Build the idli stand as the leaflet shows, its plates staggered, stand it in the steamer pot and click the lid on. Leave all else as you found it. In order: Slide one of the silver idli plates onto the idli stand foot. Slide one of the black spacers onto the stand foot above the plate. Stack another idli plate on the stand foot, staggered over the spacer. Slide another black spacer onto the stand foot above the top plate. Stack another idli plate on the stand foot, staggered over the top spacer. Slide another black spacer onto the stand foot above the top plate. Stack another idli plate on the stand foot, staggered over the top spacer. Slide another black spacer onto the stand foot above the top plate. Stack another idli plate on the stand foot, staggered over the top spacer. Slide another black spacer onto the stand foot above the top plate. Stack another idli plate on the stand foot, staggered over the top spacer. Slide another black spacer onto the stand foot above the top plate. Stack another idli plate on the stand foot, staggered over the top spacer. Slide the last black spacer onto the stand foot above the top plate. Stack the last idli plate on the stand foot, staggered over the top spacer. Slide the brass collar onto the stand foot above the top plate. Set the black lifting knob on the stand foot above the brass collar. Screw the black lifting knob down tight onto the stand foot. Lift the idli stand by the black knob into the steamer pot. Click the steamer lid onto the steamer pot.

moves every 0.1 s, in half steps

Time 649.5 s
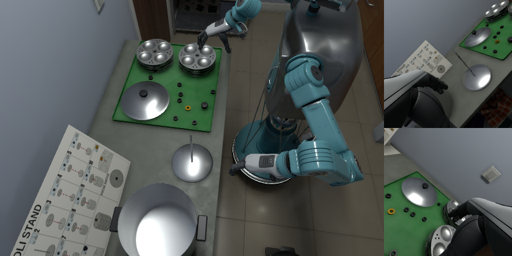C559 R520690455500600500403500524096t515488623i521606624m504606625e550642522 L544687318500600500597500476096t515512623i521394624m504394625e612691324

hold
B500500504
B500502513
B501503526
B501505540
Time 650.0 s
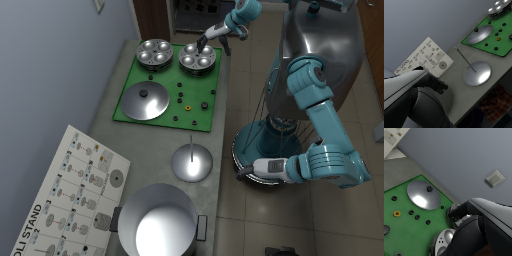C559 R520690448500600500402500518096t515488623i521606624m504606625e547642519 L550687313500600500598500482096t515512623i521394624m504394625e616690323

B501506551
B501507560
B501508567
B501508571
B501508573
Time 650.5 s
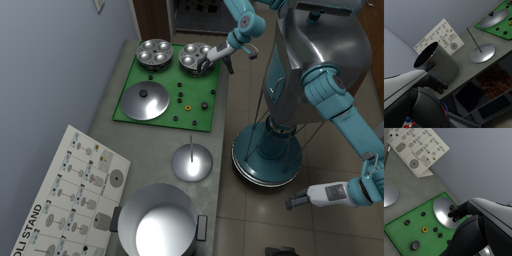C559 R521690419500600500400500493096t515488623i521606624m504606625e531642495 L584687296500600500600500507096t515512623i521394624m504394625e644691321

B502508573
B502508570
B501508564
B501507556
B501505546
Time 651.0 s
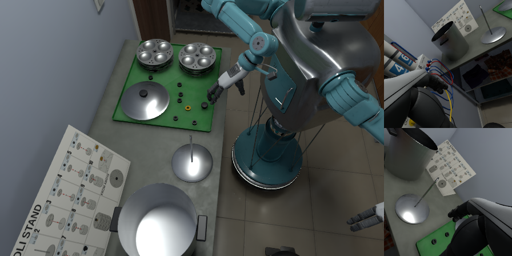C559 R530690391500600500405500469096t515488623i521606624m504606625e520641466 L621687287500600500595500531096t515512623i521394624m504394625e675691327

B501504535
B500503523
B500501510
hold
hold
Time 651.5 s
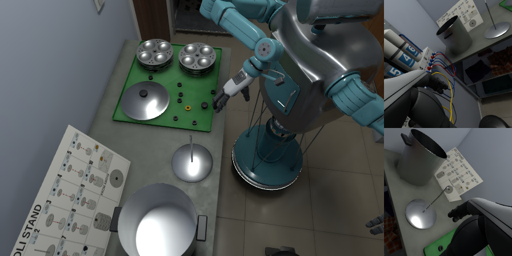C559 R533690385500600500407500464096t515488623i521606624m504606625e519641457 L630687287500600500593500536096t515512623i521394624m504394625e683691330

hold
hold
hold
hold
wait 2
L496504500
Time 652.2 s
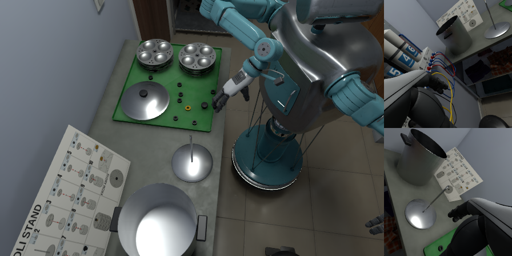C559 R533690385500600500407500464096t515488623i521606624m504606625e519642457 L630687287500600500593500536096t515512623i521394624m504394625e683690330

L491506499503502501500
L486510497504504500500e490508491
L480514497506504500500e483512485
L475516497507506501500e481514484
L469518497507508501500e481512484
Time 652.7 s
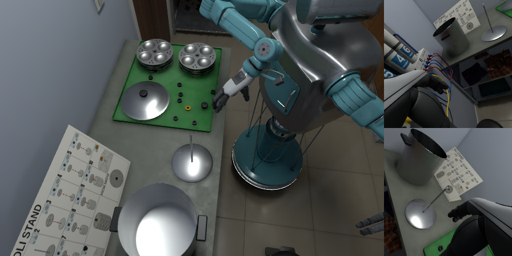C559 R533690385500600500407500464096t515488623i521606624m504606625e519642457 L625690286499600505595499532096t515512623i521394624m504394625e680693327

L462520498507508501500e477512481
L457520500507510501500e472514479
L449518503508512503500e467516477
L442514506509514505500e464516476
L436510513507518508500e462516474
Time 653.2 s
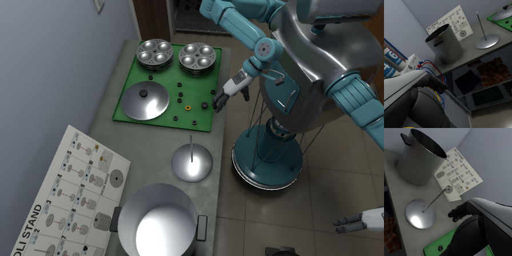C559 R533690385500600500407500464096t515488623i521606624m504606625e519641457 L612695287497599512598500521096t515512623i521394624m504394625e672696321

L431502517506520510500e460514475
L429494522505522513500e457510474
L429486528503522514500e454514476
L429482533503522514500e452514476
L429480533504522516500e454506477
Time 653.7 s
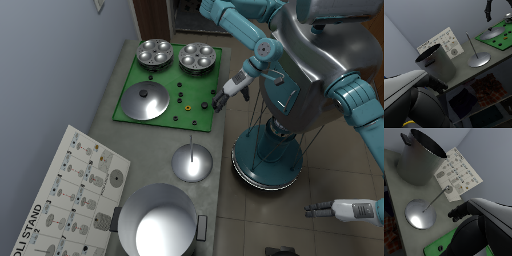C559 R533690385500600500407500464096t515488623i521606624m504606625e519642457 L592692294489598517599511501096t515512623i521394624m504394625e660699314

L434480533503522514500e455504479
L436480534504520509500e452500478
L437480532505516507500e448498478
L440484528504514505500e449496480
L444486527503512501500e449492482
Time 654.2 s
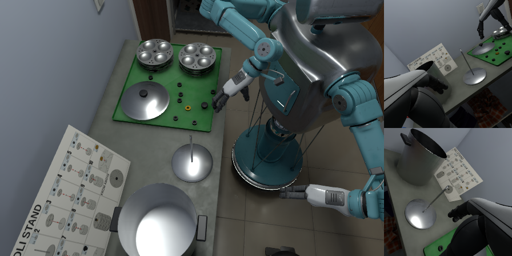C559 R533690385500600500407500464096t515488623i521606624m504606625e519642457 L575687303486596523597517486096t515512623i521394624m504394625e647698308

L447484528501512497500e449486482
L448482527500510496500e452480483
L450482526500508496500e455478484
L454482525498506494500e457476485
L460480523496506495500e460472486
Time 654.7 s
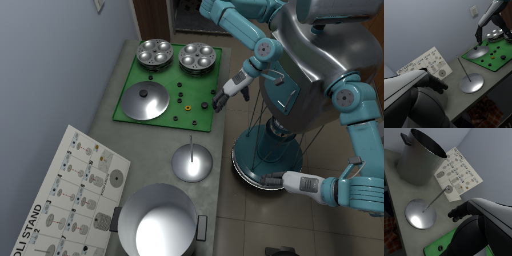C559 R533690385500600500407500464096t515488623i521606624m504606625e519642457 L562682310493597523597512478096t515512623i521394624m504394625e635692303

L463480521493504494500e461468488
L466480518493502494500e468466489
L469478515493500492500e475462491
L475478512493498492500e477460492
L480480510491496493500e484462493
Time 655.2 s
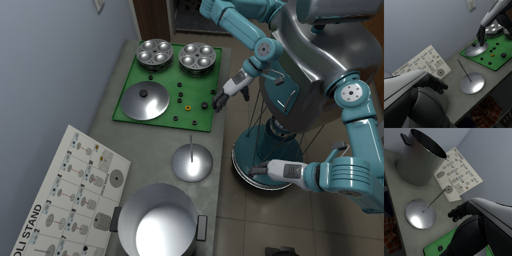C559 R533690385500600500407500464096t515488623i521606624m504606625e519641457 L555677314501599516597503477096t515512623i521394624m504394625e626682300

L483482505491494493500e491462495
L486482502491494493500e494460496
L490482497491492495500e497462497
L494484496491490495500e499466498
L495484493493490494500e502466499
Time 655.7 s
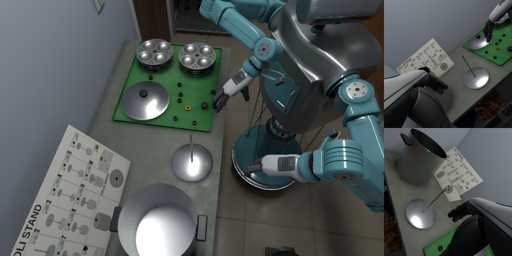C559 R533690385500600500407500464096t515488623i521606624m504606625e519642457 L552672313506599508599495484096t515512623i521394624m504394625e624672299

L496484491493490494500e500466500
L500486489493488494500e504470500
L502488488494488496500e511472500
L503490486494488496500e509476501
L503490486495488498500e509480501
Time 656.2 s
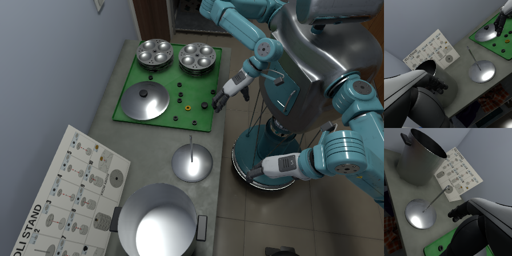C559 R533690385500600500407500464096t515488623i521606624m504606625e519642457 L552669310511599503599490495096t515512623i521394624m504394625e625664300

Re501496502 L504490488495490498500e510480503
Re502498499 L506492487495490498500e510482503
L506492487497490497500e505488502
L506492487497490499500e505488502
L504494490497492499500e510488503
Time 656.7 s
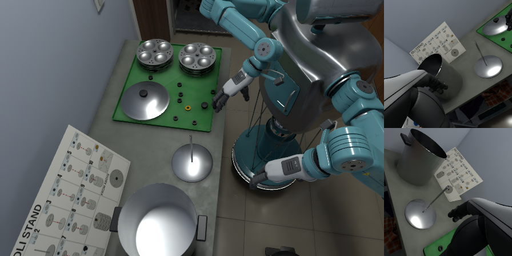C559 R533690385500600500407500464096t515488623i521606624m504606625e519641457 L554667306512599501599488505096t515512623i521394624m504394625e627660300

L505496491497494499500e510488503
L504498494499496498500
L502498495500496500500
L503498497
L503498497500498500500
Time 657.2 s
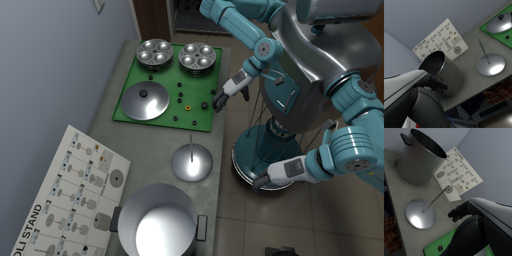C559 R533690385500600500407500464096t515488623i521606624m504606625e519641457 L555666305513599501599487508096t515512623i521394624m504394625e629659300

hold
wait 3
Rm500499500
Ri498500500m500485500
Ri496500500m500453485
Ri495500500m501445465
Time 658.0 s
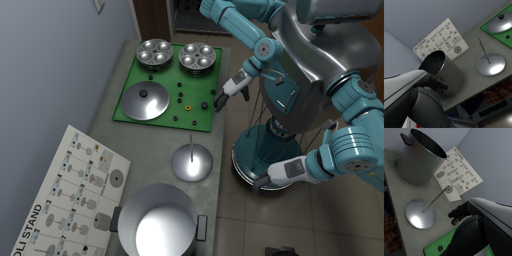C559 R533690385500600500407500464093t515488623i519605624m504585624e519641457 L555666304513599501599487509096t515512623i521394624m504394625e629659300

Rm502459453
Ri498500500m502483464
Rm501495483
Rm501498494
hold
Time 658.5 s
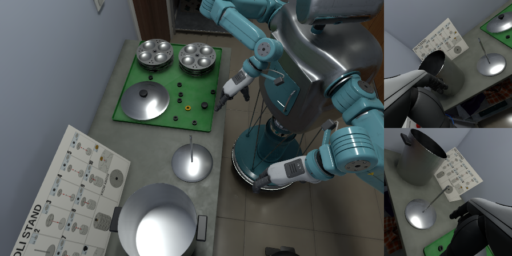C559 R533690385500600500407500464072t515488623i516605624m506544575e519641457 L555666304513599501599487509096t515512623i521394624m504394625e629659300

R497502510498506501500t500505501i500495501m500500499 L483496505500502500500
R495506526496518500500t500511501i500489501e500486515 L454492510503506501500
R490512540495528498500t500512501i500488501e500476526 L424488515503508501500
R489514552492534497500t500511499i499487495e496482532 L407484516504510500500
R488516556490536497500t500510493i500487487e500478532 L399484517504510500500
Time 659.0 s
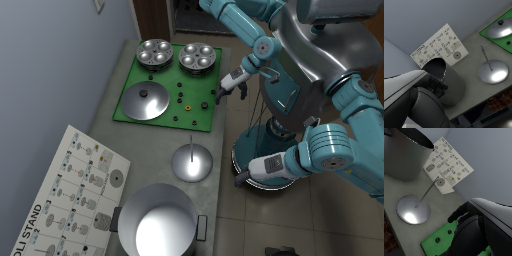C559 R532692393501600496402500481051t515501624i515590624m506544574e518638462 L541663307513599503599487503096t515512623i521394624m504394625e616655302

R486516557491538499500t500512486i501487483e500478532 L396484520505510502500e410470528
R488516556493540499500t500511484i501490488e498488527 L396482520505512502500e411468536
R490516556494538500500t501510488i501490494e502480527 L400482519505512502500
R488516556492538501500t501512494i501491499e507476527 L408486518505510502500
R489516558492538501500t500503498i500500499 L424488513503508503500
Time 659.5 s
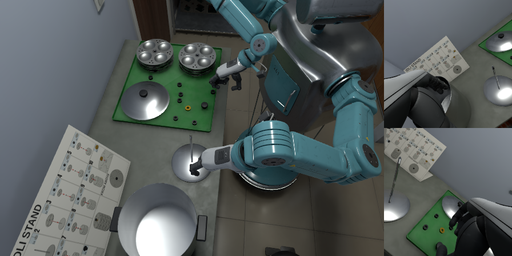C559 R528696407498599487401500516024t516519607i517571608m506544574e519632470 L514659312513599507599488492096t515512623i521394624m504394625e591647312

R491516558493538503500t501508498i501495498m500500498e503488523 L450490509
R490516556493540503500t500501500i500498500m500500501e511474522 L478496504501502502500
R492514555493540503500t500502500m500500501e508480520
R492514555493538503500t500501501i500501501e500494522 L501500497
R490516556493538505500t501504499i501495499m500500498e503492518
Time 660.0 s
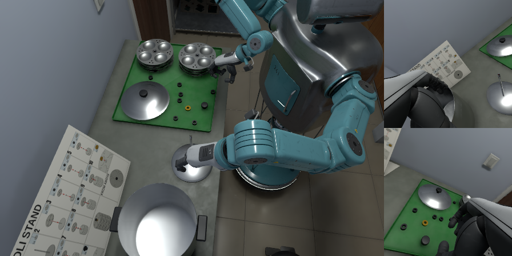C559 R525700422490598481413500550017t517524606i517569607m506544574e519629477 L508658313512599508599489490096t515512623i521394624m504394625e585645317

R488518556493538505500t500501500i500500501m499500500e511482517
R491516553493538505500i500501500m500500501e509486516
R491516553496538506500m500500501e500496515
R490516556496538506500e498502516
R490516556496538506500
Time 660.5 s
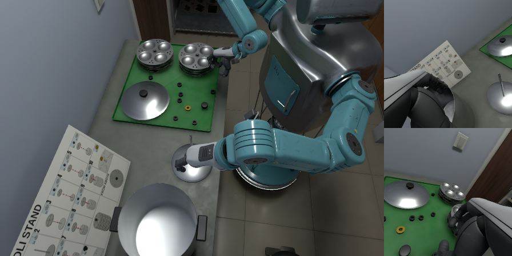C559 R522705437478596481436500577016t517525606i517569607m506544574e520627482 L507658313512599508599489490096t515512623i521394624m504394625e585645317

R491516553497538508500
R491516553497540508500
R491516553497540508500
R489516554497538508500
R489516554497538510500
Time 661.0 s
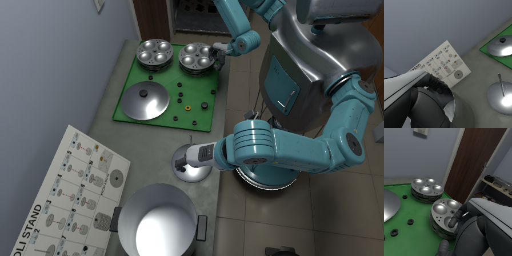C559 R519709452466593488467500594016t517525606i517569607m506544574e518629487 L507658313512599508599489490096t515512623i521394624m504394625e585645317

R491516553499538509500
R491518553499538509500
R490518551499538509500e496510521
R489516552501538508500e496508523
R489516552501538508500
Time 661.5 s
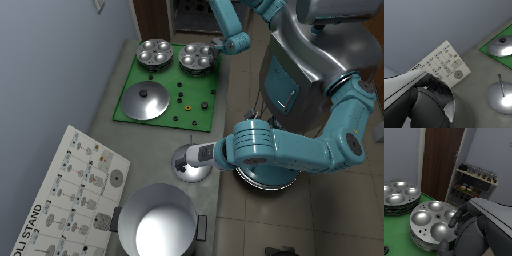C559 R516713466456590501502500600016t517525606i517569607m506544574e517632493 L507658313512599508599489490096t515512623i521394624m504394625e585645317

R490520551501538508500
R490522549502538510500
R490526545504538509500e487532527
R491530542503538507500
R492530538503534507500
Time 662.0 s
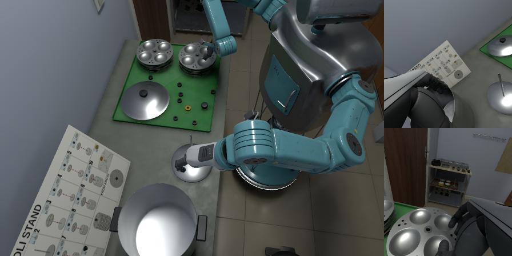C559 R513719480453586519537500593016t517525606i517569607m506544574e514640501 L507658313512599508599489490096t515512623i521394624m504394625e585645317

R492526533503528507500
R496518521502520506500
R497508510
hold
hold
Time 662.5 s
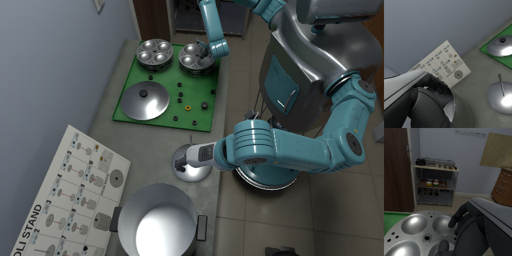C559 R511723485453584527550500586016t517525606i517569607m506544574e513643503 L507658313512599508599489490096t515512623i521394624m504394625e585645317

hold
R480514515
R460528529502502499500
R456536535
R466538527500502500500e496532523
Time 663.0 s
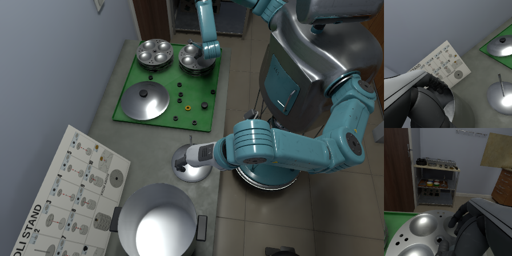C559 R504729491453584528551499586016t517525606i517569607m506544574e513646507 L507658313512599508599489490096t515512623i521394624m504394625e585645317

R482534514e494538517
R493528505e493532509
R498518501e496516500
R500506500
hold
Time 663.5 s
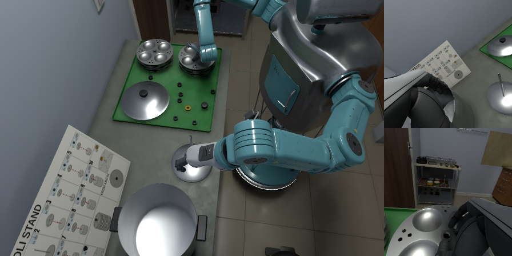C559 R503734492453584528552500586016t517525606i517569607m506544574e512652509 L508658313512599508599489490096t515512623i521394624m504394625e585645317

hold
R500502500t500501500
R500504500
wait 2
R500502500t500502501i500498501
R500500500t500505501i500496501
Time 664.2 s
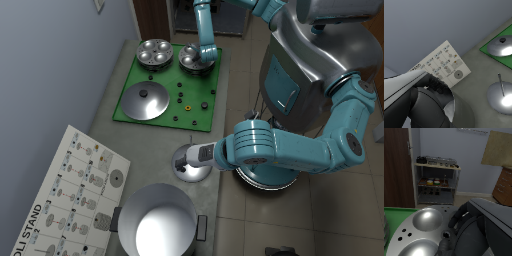C559 R503734492453584528552500586016t517526606i517569607m506544574e512652509 L507658313512599508599489490096t515512623i521394624m504394625e585645317

Ri500495500
Rt500503500i500495500
Rt500502500i501495500
Ri501495500
Rt500502500i501495500
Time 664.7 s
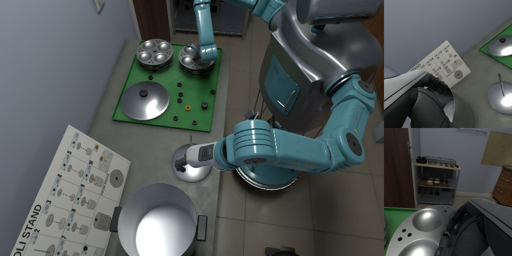C559 R503734492453584528552500586007t518530607i518562608m506543574e512652509 L507658313512599508599489490096t515512623i521394624m504394625e585645317

Rt500498499i500499499
Rt499501498i500497498m500500499
Rt500504497i501495497m500500497
R500498500t500506498
R500488500i501494497m500500497
R500476500t500504498i500495498m500500497
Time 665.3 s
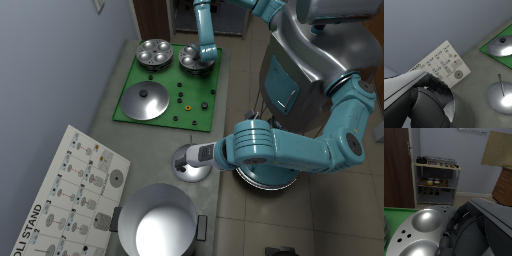C559 R503733492453584528552500586007t518531607i519561608m506543571e512652509 L507658313512599508599489490096t515512623i521394624m504394625e585645317

R500466500500496500500t500502499i500496499m500500497
R499458498500492500500m500500497
R500448483500482500500t500503498i501495498m500500497
R500442461500474500500i501495497m500500497
R498448432500468500500t500504498i501494497m500500497
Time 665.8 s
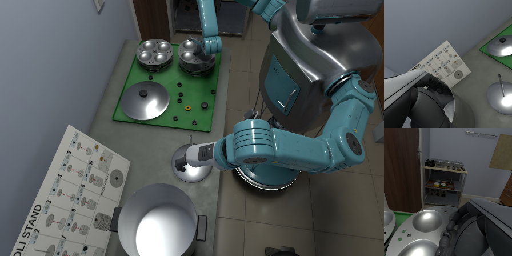C559 R502721488450584522541500591007t518531607i518561609m506544566e515645510 L507658313512599508599489490096t515512623i521394624m504394625e585645317

R496456409500466500500t500505497
R494462399500464500500t500506497i501493496m500501498e496468420
R493462397500464500500e502466419
R495462396500464500500
R495462396500464500500m500501499e514464428
